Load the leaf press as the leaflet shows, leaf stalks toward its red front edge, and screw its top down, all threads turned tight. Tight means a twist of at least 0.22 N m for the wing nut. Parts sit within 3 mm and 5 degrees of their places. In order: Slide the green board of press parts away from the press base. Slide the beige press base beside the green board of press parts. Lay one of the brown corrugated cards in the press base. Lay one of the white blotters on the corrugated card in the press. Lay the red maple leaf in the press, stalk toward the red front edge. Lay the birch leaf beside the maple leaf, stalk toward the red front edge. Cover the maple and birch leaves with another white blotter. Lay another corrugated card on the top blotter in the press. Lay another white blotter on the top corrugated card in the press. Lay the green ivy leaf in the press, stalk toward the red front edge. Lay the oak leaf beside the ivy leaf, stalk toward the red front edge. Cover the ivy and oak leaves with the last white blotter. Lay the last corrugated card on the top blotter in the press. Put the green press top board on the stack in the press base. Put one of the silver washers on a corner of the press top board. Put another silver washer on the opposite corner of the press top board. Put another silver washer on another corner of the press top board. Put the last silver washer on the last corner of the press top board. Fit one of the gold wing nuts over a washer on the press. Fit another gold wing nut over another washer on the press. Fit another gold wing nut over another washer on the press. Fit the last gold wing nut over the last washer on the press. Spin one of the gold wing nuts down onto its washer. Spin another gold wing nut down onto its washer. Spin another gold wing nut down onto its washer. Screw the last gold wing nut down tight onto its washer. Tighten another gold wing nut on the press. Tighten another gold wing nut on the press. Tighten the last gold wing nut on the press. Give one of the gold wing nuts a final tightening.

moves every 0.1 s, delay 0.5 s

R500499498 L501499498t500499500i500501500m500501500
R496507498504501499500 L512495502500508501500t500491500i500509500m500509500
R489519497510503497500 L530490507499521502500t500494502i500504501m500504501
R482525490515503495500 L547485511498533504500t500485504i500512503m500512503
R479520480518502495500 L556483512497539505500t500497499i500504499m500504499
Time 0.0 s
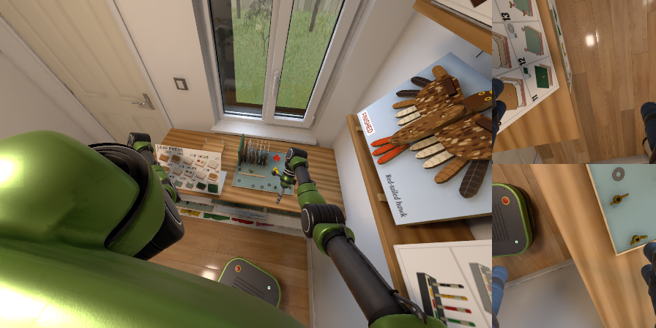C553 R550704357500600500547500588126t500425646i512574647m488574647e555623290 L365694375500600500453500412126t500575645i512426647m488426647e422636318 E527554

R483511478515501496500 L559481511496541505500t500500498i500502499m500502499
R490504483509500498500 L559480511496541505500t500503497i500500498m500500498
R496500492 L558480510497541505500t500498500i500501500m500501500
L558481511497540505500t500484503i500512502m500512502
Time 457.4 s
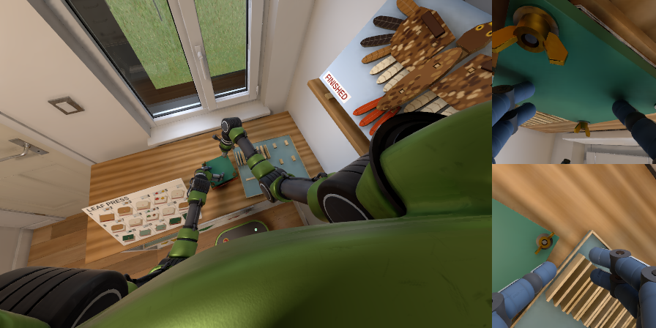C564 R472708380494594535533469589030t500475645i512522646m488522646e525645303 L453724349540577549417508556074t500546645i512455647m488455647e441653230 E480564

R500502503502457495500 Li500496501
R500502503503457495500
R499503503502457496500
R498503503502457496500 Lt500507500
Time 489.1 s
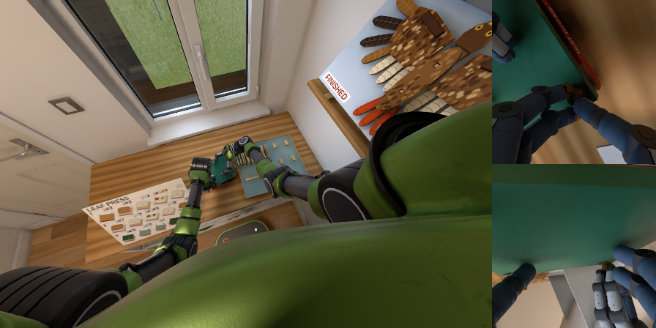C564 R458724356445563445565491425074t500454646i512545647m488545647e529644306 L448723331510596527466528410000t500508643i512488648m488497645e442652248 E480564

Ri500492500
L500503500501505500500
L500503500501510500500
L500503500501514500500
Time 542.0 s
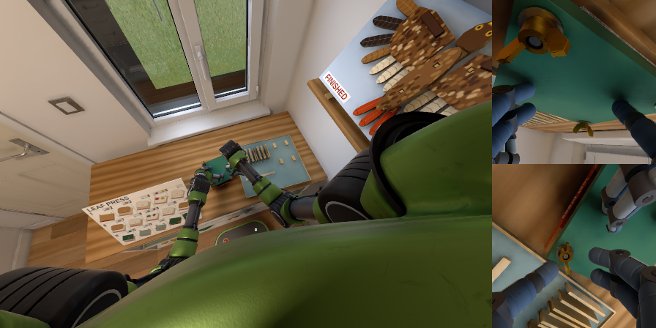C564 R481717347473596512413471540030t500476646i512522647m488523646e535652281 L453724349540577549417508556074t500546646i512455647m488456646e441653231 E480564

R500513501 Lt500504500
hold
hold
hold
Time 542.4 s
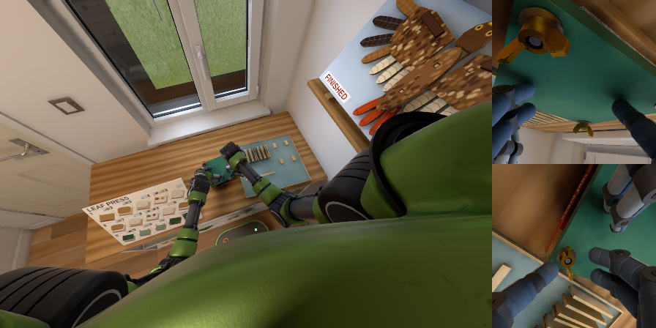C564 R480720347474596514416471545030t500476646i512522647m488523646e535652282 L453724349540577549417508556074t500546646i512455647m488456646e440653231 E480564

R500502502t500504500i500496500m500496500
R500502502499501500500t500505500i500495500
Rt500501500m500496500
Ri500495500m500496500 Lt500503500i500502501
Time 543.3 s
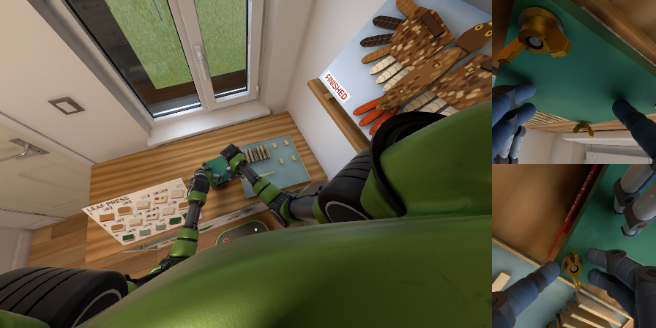C564 R481724347474596514416471546024t500478646i512518647m488519646e534652282 L453724349540577549417508556074t500547646i512455647m488456646e440653231 E480564

Ri500495500m500495500
Ri500495500m500495500
Ri500495500m500495500
Ri500500499m500495500
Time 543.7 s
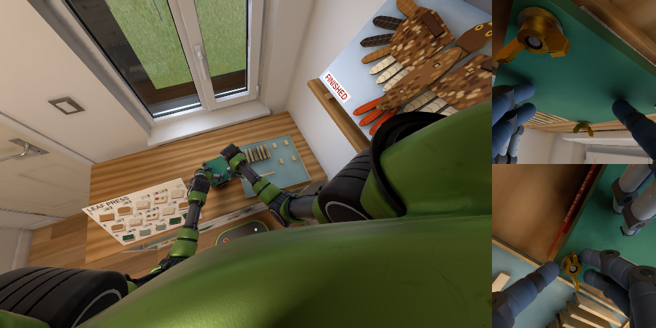C564 R481724346474596514416471547020t500477646i512513647m488515646e534652282 L453724349540577549417508556074t500546645i512455646m488456646e441653231 E480564

R500502502500501500500t500502500i500498499m500499500
R500502501500508500500t500509497i500493497m500495498
R499502501500516500500t500520492i500484493m500488493
R499502501500522500500t500529486i500478488m500479489
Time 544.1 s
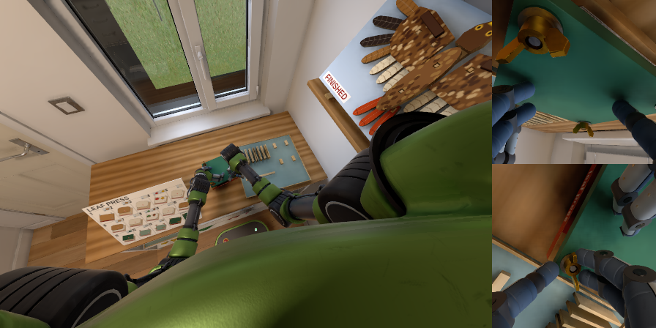C564 R481724347474596514416471547015t500476646i512508648m488509647e534652282 L453724349540577549417508556074t500546645i512455646m488456646e441653231 E480564

R498501501500524500500t500530485i500477487m500478487 Lt500503501
R499501502500525501500t500528486i500479488
R499501502500524501500t500527487i500481489m500477487 Li500503502
R500501502500517501500i500483491m500476487
Rt500526488m500475486
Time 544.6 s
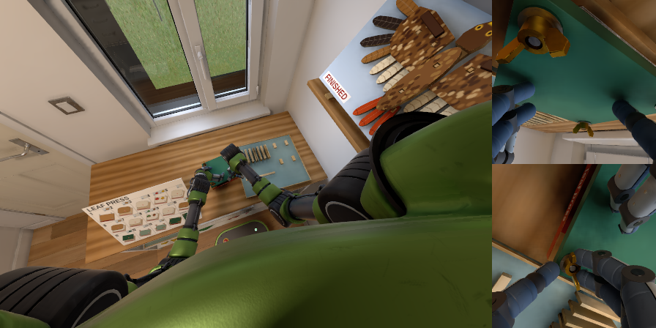C564 R480724347476596516422471555012t500479645i512506646m488508646e534652282 L453724349540577549417508556074t500546645i512455646m488456646e440653231 E480564

Ri500486492m500474486
R501501502501501501500
Rm500474485
Ri500484491m500477488
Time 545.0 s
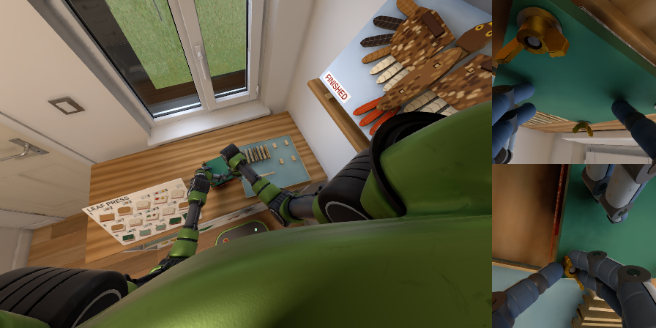C564 R480724347482596522442472576007t500481643i512501644m488510647e534651283 L453724349540577549417508556074t500546646i512455646m488456646e441653231 E480564

Ri500483490
R500501502500500500500m500476487 Lt500504500
Rt500520491
hold
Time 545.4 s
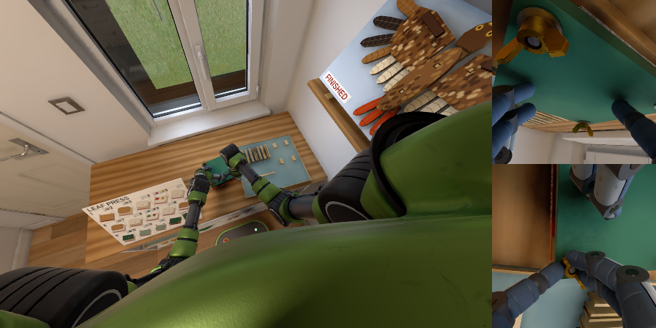C564 R480724347483596523444471577002t500486642i512500644m488509647e534652283 L453724349540577549417508556074t500546646i512454647m488456646e441653231 E480564

R501501502
Rt500516493i500482489m500474486
hold
Rt500508497i500490495m500486494
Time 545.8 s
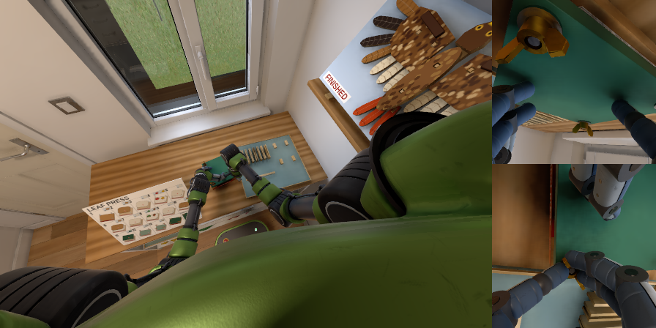C564 R480724347483596523444471577001t500487641i512500644m488509647e534652283 L453724349540577549417508556074t500546645i512455647m488456646e441653231 E480564

Rt500501500i500501500m500500499
Rt500499500i500502500m500502500
Rt500497500i500503499m500503499
Rt500495500i500503499m500503499
Rt500488503i500513501m500511500 Lt500503501
Rt500482505i500518502m500512500
Rt500480505i500517502m500509500
Rt500492503 Li500503501
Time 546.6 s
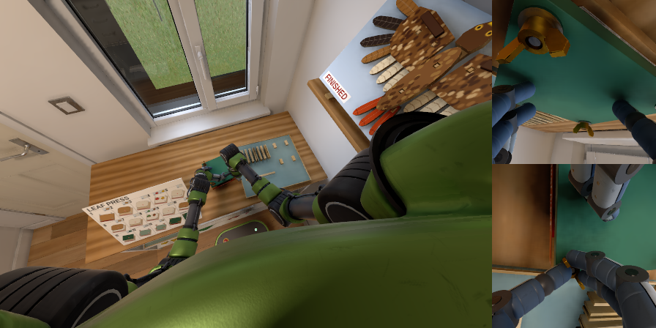C564 R480723347483596523444471578001t500489640i512502645m488512647e534652283 L453724350541577549417508556074t500546645i512455647m488456646e441653231 E480564

Rt500501502m500501500
Rt500507501
Rt500506500i500501500
hold
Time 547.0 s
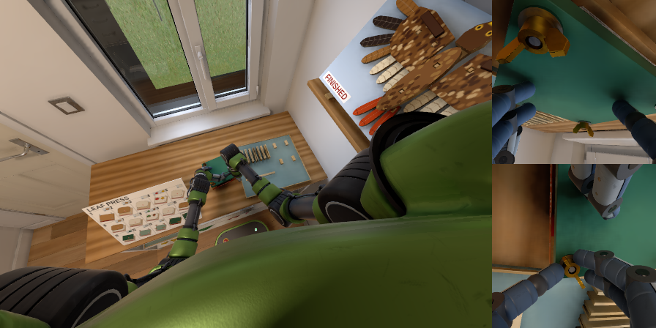C564 R480724347483596524444471577030t500472644i512517646m488522647e534652282 L453724349540577549417508556074t500546646i512455647m488456646e440653231 E480564

hold
hold
hold
R500500501
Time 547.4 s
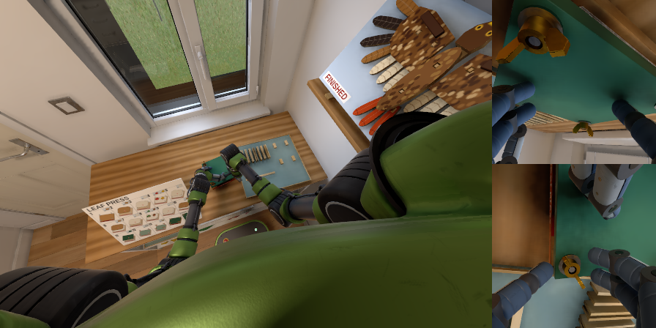C564 R480724347483596524444471577032t500473646i512522646m488523647e534652282 L453724349540577549417508556074t500546646i512455646m488456646e441653231 E480564

R500499502 Lt500504500
R501492502
R501482502502500500500
R503472498506498503500
R506464491512492508500
R510467487514484510500
R513479488510474506500
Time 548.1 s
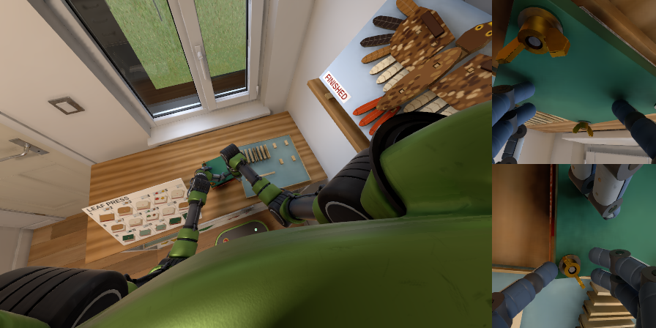C564 R480723347483596524444471577030t500476645i512522646m488523647e534652282 L453724349540577549417508556074t500546646i512455646m488456646e440653231 E480564

R507498498501469499500
R495518512491470490500
R488523519487478487500
R489517515490488490500 Li500502502
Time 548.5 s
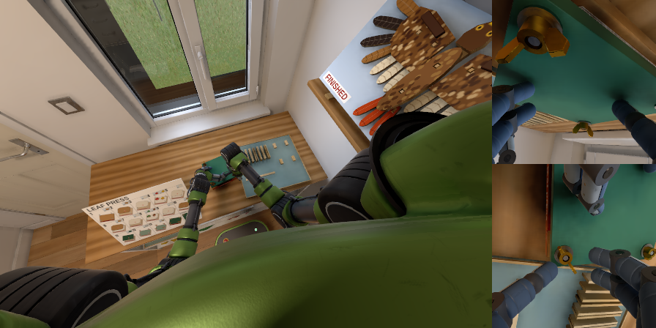C564 R481714345477592530442462572030t500476645i512522646m488523647e541653274 L453724349540577549417508556074t500546645i512454646m488456646e441653230 E480564

R494508507495495495500 Lt500502501
R499502502
hold
hold
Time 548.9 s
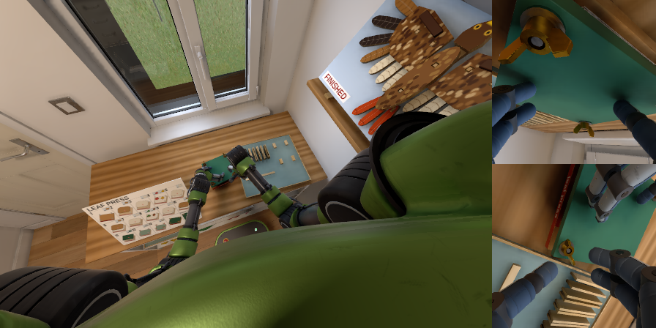C564 R481714346471594519419465548030t500476645i512522646m488523647e538653278 L453724350540577549417508556074t500547645i512456646m488456646e440653231 E480564

R500504501
R500507501500501500500 Lt500503500
R500512501
R501514501
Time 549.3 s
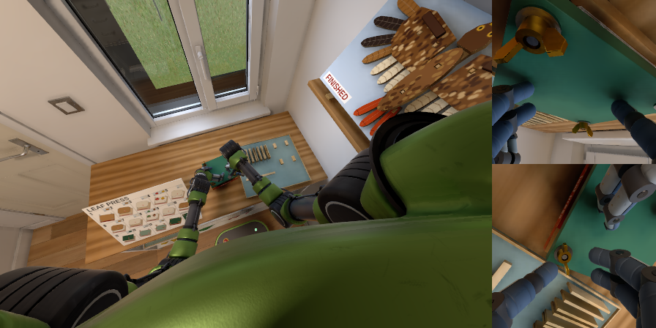C564 R481716347474596513416471545030t500476645i512522646m488523647e535652282 L453724349540577549417508556074t500546646i512455647m488456646e441653231 E480564

R501517501
R501517501
R500513501
hold
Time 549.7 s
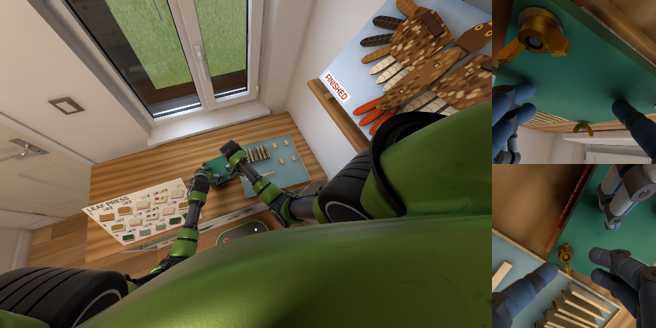C564 R481718347474596514416471546030t500476645i512522646m488523647e535652281 L453724349540577549417508556074t500546646i512455647m488456646e441653231 E480564

hold
hold
R500501501500501500500t500504500i500497500m500495500
R500502502i500496500
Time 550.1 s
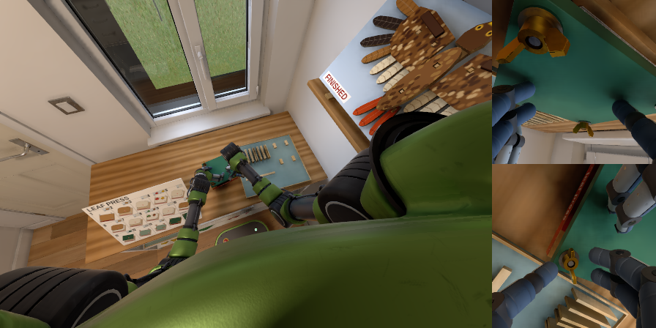C564 R481722346474596514416471546030t500476645i512522646m488523647e535652282 L453724349541577549417508556074t500546645i512455647m488456646e440653231 E480564

Rt500504500i500496500m500494500
Rt500499500i500496500m500494500
R499501502t500499500i500496500m500494500
Ri500496500m500494500
Ri500496500m500494500
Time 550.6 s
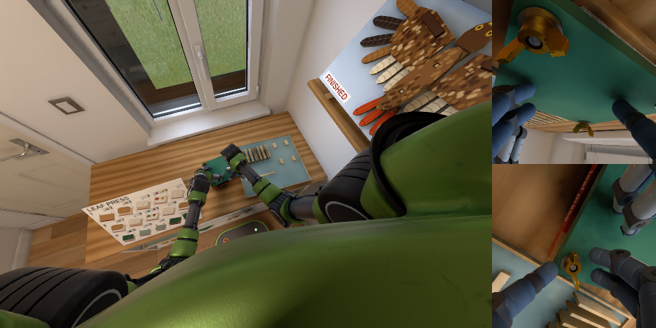C564 R481724346474596514416471547026t500478645i512521646m488521647e535652282 L453724349541577549417508556074t500546645i512455647m488456646e441653231 E480564

Ri500496500m500494500
Ri500496500m500494500
Ri500496500m500494499
Ri500496500m500499499
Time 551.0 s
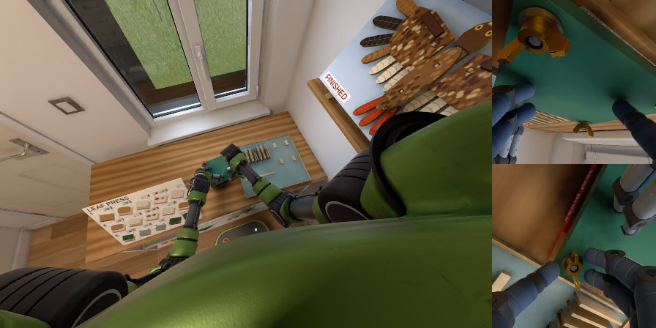C564 R481724347474596514417471547021t500477645i512516646m488514647e534652282 L453724349541577549417508556074t500546645i512455647m488456646e441653231 E480564

Ri500496500 Li500503501
Ri500496500
R500501501500502500500i500495500
R500501501500508500500t500503499i500498499m500497499
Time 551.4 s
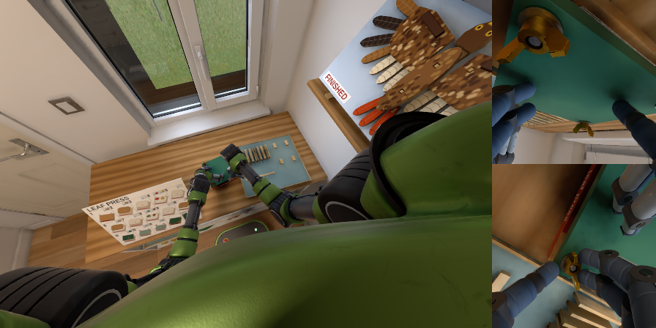C564 R481724347474596514417471547016t500477646i512511646m488509647e534652282 L453724349541577549417508556074t500546645i512455647m488456646e441653231 E480564

R500501501500516500500t500513496i500492496m500490496
R499502501500522500500t500523491i500484492m500483492
R499501501500525500500t500529486i500479488m500477488
R499501501500525500500i500480489m500476487
R499501502500524500500m500474487
R499501502500517500500i500483491m500473485
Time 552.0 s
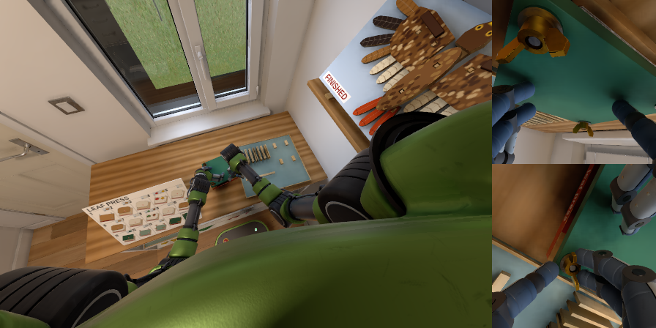C564 R481724347475596516420471553014t500478645i512508646m488509646e534652282 L453724349540577549417508556074t500546645i512455646m488456646e441653231 E480564

R501501501i500484491m500475487
Rt500516493i500483490m500473485
R501502502500501501500
hold
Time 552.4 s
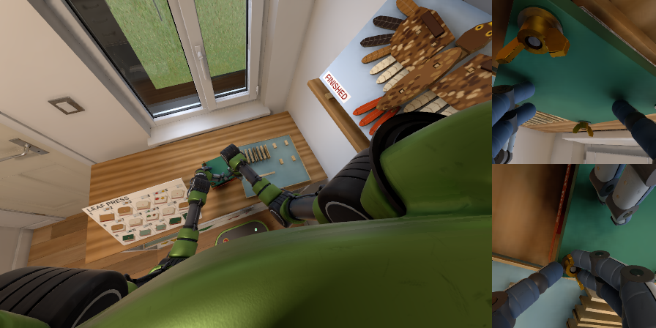C564 R480724347481596522438471573002t500487642i512502644m488509647e534652282 L453724349540577549417508556074t500546645i512455646m488456646e441653231 E480564

hold
R500501501500500500500 Lt500503501
Li500504502
hold
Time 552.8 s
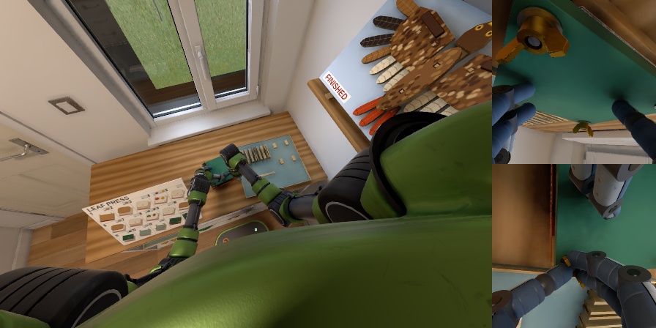C564 R480723347484596524444471578000t500490640i512501644m488510647e534652282 L453724349540577549417508556074t500546645i512455646m488456646e441653231 E480564

hold
Rt500509497i500490495m500482492
Rt500502499i500498499m500497499
Rt500499500i500501500m500501500
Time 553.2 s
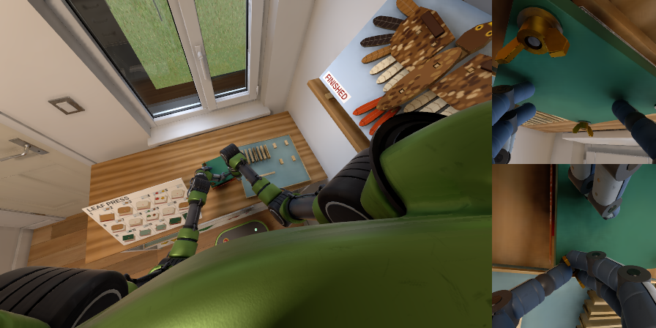C564 R480723347484596523444472578000t500490640i512501644m488510647e534652283 L453724349540577549417508556074t500546646i512454646m488456646e441653231 E480564

Rt500497500i500502500m500502500
Rt500496500i500503499m500503499
R500501502t500491502i500509500m500508499
Rt500484504i500520501m500513498
Rt500482505i500517502m500511499
Rt500490504m500506500 Lt500503500
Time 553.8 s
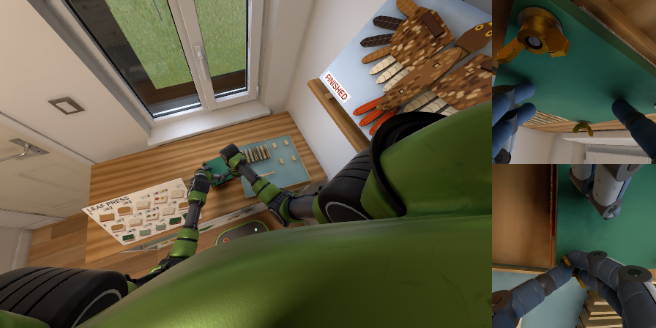C564 R480723346484596523444471578003t500489640i512504645m488513648e534652282 L453724349540577549417508556074t500546646i512455647m488456646e441653231 E480564

Rt500499502m500501500
Rt500505501i500502501
hold
Rm500499500 Lt500503500
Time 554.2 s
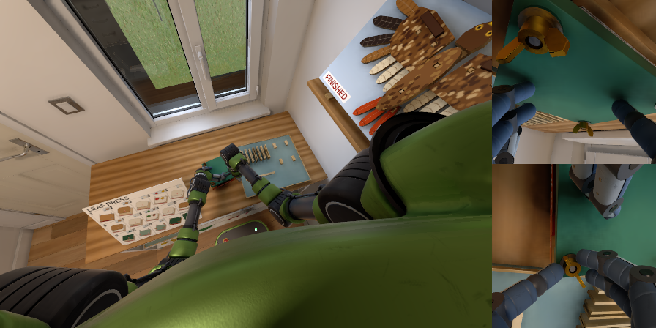C564 R480723347483596524444471578028t500475643i512518645m488522646e534652282 L453724349540577549417508556074t500546646i512455647m488456646e441653231 E480564

hold
hold
hold
hold
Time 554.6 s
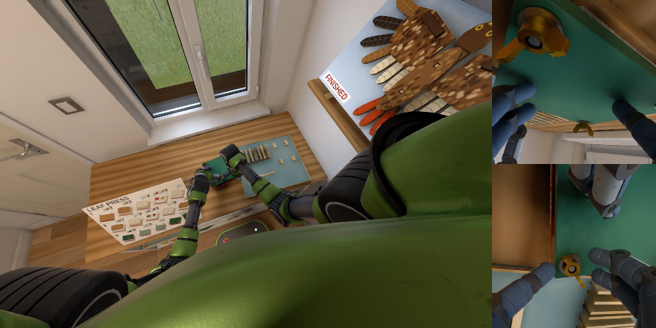C564 R480723347483596524444471578032t500475645i512523646m488524647e534652282 L453724349541577549417508556074t500546645i512455647m488456646e441653231 E480564

R501500501
R501495501
R501485501502501501500
R502475499505499503500 Lt500503501
R506466494511494507500
R510466489514486509500
R513476488511476507500 Li500504501
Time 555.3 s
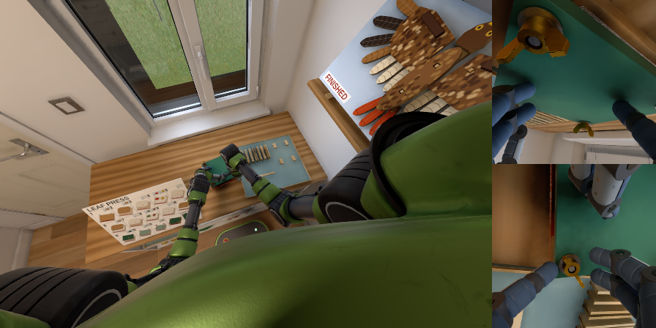C564 R480723346483596524444471578030t500476646i512523647m488523647e534652282 L453724349541577549417508556074t500546645i512455647m488456646e441653231 E480564

R509494494503470501500
R498514508493470492500
R488522518488476487500
R487518517490485489500 Li500502501
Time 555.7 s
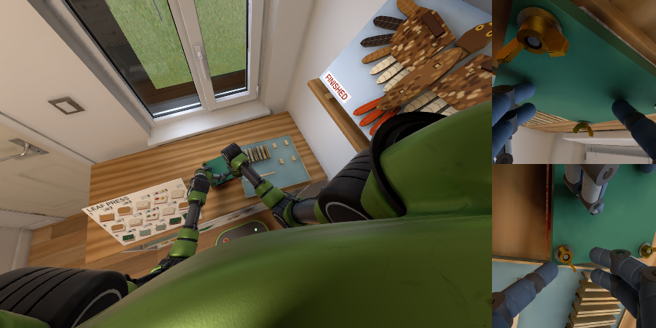C564 R482712344474591533440458569030t500476646i512523647m488523647e540653275 L453724349541577549417508556074t500546646i512455647m488456646e441653231 E480564

Lt500501500
hold
hold
hold
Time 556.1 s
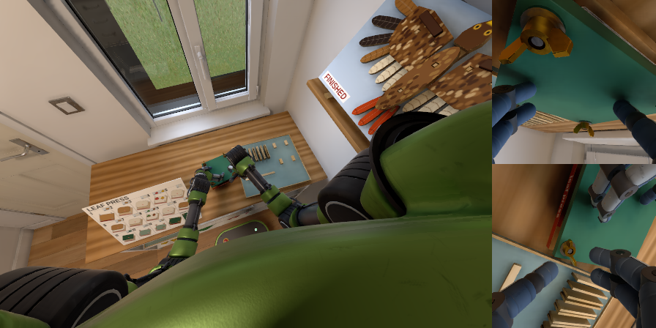C564 R482714345471593521421464549030t500476646i512523647m488523647e538653277 L453724350540577549417508556074t500547646i512456646m488456646e440653231 E480564

R501504501 Lt500503501i500504502
R500508501499501500500 Lt500503501i500504502
R500512501
R500514501
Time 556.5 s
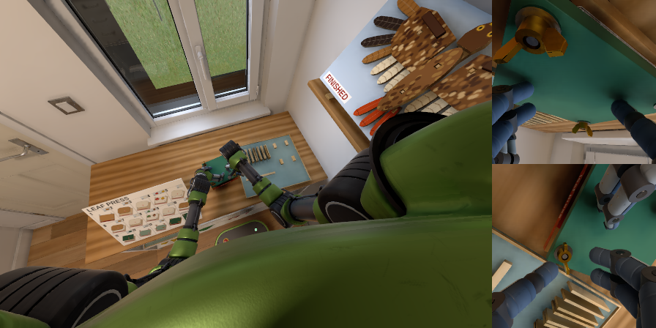C564 R481716347474596515416471546030t500476646i512523647m488523647e535652281 L453724349540577549417508556074t500546645i512454646m488456646e441653231 E480564

R501516501
R500517502
R500513501
Li500504502
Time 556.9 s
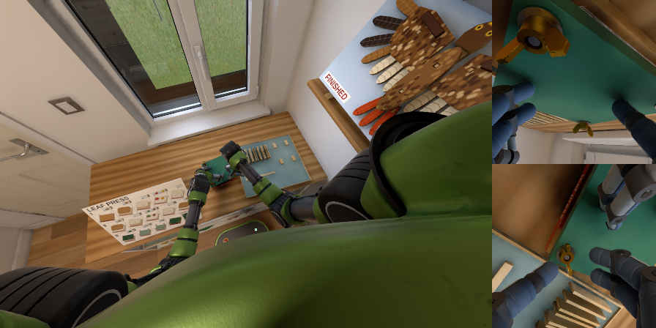C564 R481718346474596514417471547030t500476646i512523647m488523647e535652281 L453724349540577549417508556074t500546646i512455646m488456646e441653231 E480564

hold
hold
R500501502t500504500i500496500m500496500
R500502503500501500500t500505500i500495500m500495500 Lt500503500
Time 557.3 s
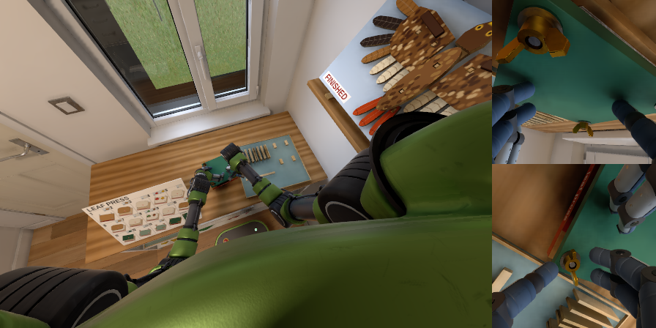C564 R481723346474596514417471547030t500476646i512523647m488523647e534652282 L453724349540577549417508556074t500546646i512455646m488456646e440653231 E480564

Rt500505500i500495500m500495500
Rt500501500i500495500m500495500
Rt500500499i500495500m500495500
Ri500495500m500495500
Ri500495500m500495500
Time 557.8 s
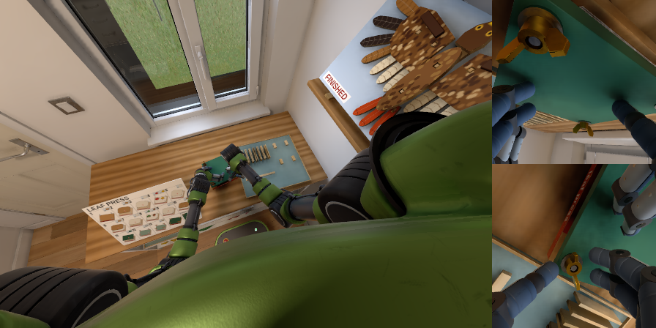C564 R481724346475596514417471547025t500478646i512520647m488520647e534652282 L453724349540577549417508556074t500546646i512455647m488456646e440653231 E480564

R499501502i500495500m500495500
Rt500499500i500495500m500495500
Ri500494500m500495500
Ri500494500m500495500
Ri500494500m500494500 Li500503501
Rt500507498i500495497m500495497 Lt500502501
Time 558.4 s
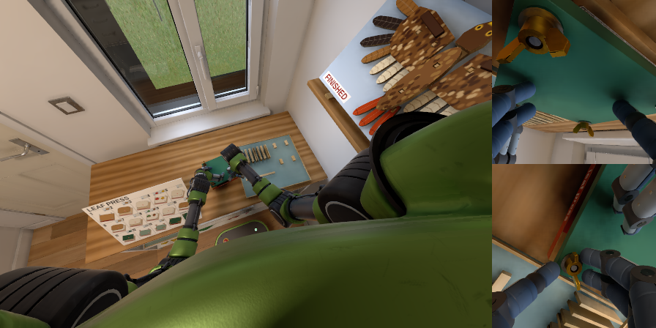C564 R481724347475596514417471548019t500478645i512513647m488513647e534652282 L453724349541577549417508556074t500547645i512455647m488456646e441653231 E480564

R501502501500501500500t500518494i500488494m500488494
R500502501500508500500t500528487i500481488m500481489
R500501501500516500500t500530485i500478487m500479488
R499501501500522500500t500529486i500477487m500478488
R499501502500524500500i500478488m500477488
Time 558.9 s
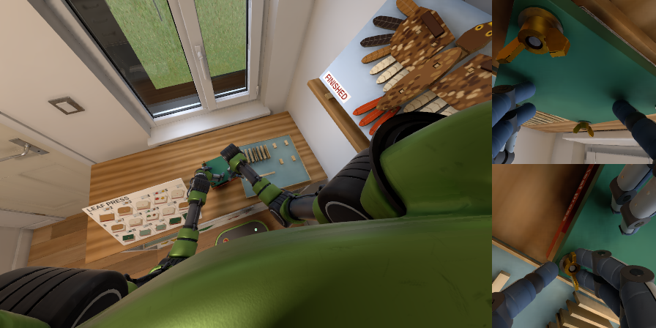C564 R481724347474596515417471548015t500476645i512507648m488508647e534652282 L453724349541577549417508556074t500546645i512455647m488456646e441653231 E480564

R499501502500525500500t500527488i500480489m500476487
R499501502500524501500t500526488
R500501501500517501500i500483491m500475486 Lt500503500
R501501501t500519491i500483490
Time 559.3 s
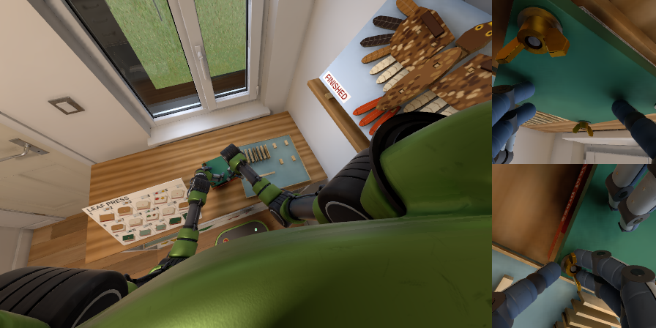C564 R481724347477596518425471559010t500480643i512506646m488509647e534652282 L453724349540577549417508556074t500546646i512455646m488456646e441653231 E480564

Rm500475486
Rt500516493
hold
hold
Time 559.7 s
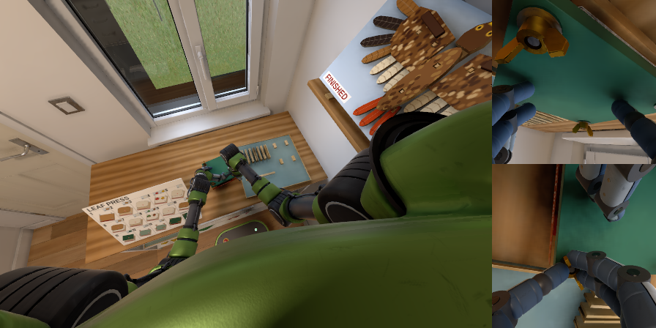C564 R480724347483596523444471577000t500490639i512501644m488510647e534652283 L453724350540577549417508556074t500546646i512455646m488456646e441653231 E480564

R500501501500500500500
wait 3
Rt500510496i500490494m500484492
Rt500502499i500498499m500497499 Li500504502
Rt500499500i500501500m500501500
